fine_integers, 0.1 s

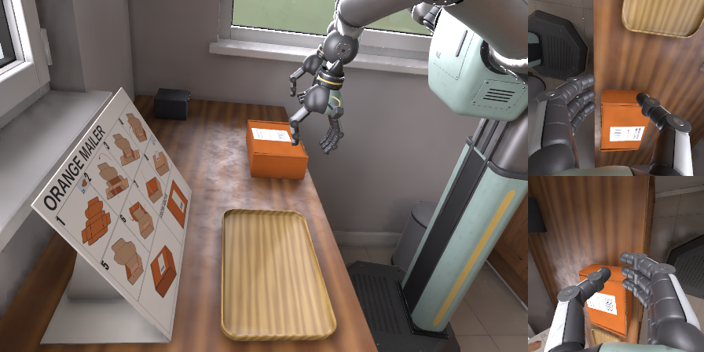R 480 -217 955, 39 -3 -92, -91 -19 -38, 15, tips 0 -17 145, 23 15 146, 0 16 147, -23 16 147. L 450 154 959, 9 1 -100, 98 20 9, 61, tips 0 40 145, 23 -38 147, 0 -38 147, -23 -39 147. Base. Camera 549 971 1336, 0 -85 -52, -99 -8 12
48042,-21698,95512,-22049,18363,-4819,1498,0,-1688,14482,2303,1486,14649,0,1581,14655,-2303,1574,14670,44953,15375,95888,19426,23850,994,6074,0,4000,14475,2303,-3830,14703,0,-3844,14700,-2303,-3871,14708,0,0,0

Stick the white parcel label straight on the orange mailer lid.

done
